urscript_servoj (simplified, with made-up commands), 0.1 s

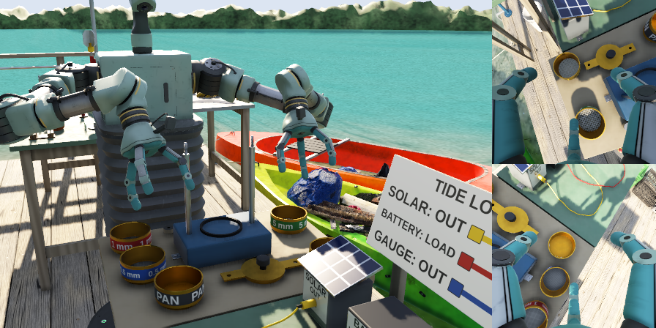R joints 83 28 -72 101 -155 103 -61, 626 -87 234, 57 14 -81, 15 -99 -6, 122, tips 0 -70 147, 60 35 146, -60 35 146. L joints 58 55 -40 118 -156 112 -74, 552 302 217, 55 -9 -83, 5 -99 15, 122, tips 0 70 147, 60 -35 147, -60 -34 147. Torso joints 364. Base. Camera 1502 -247 579, -88 36 -31, 38 93 0
right: servoj([1.4475, 0.4968, -1.2585, 1.7699, -2.7117, 1.7905, -1.0650])
right: rq_move(35)
right: set_thumb([0.000, -0.070, 0.147])
right: set_index([0.060, 0.035, 0.146])
right: set_middle([-0.060, 0.035, 0.146])
left: servoj([1.0115, 0.9535, -0.6988, 2.0531, -2.7254, 1.9539, -1.2861])
left: rq_move(35)
left: set_thumb([0.000, 0.070, 0.147])
left: set_index([0.060, -0.035, 0.147])
left: set_middle([-0.060, -0.034, 0.147])
set_torso([0.364])
set_base([0.000, 0.000, 0.0000])

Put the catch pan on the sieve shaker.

right: servoj([1.4999, 0.4333, -1.3720, 1.6735, -2.6899, 1.8023, -0.8617])
left: servoj([1.1220, 0.8705, -0.8691, 1.8488, -2.7564, 1.9365, -1.1567])
left: set_middle([-0.060, -0.035, 0.147])
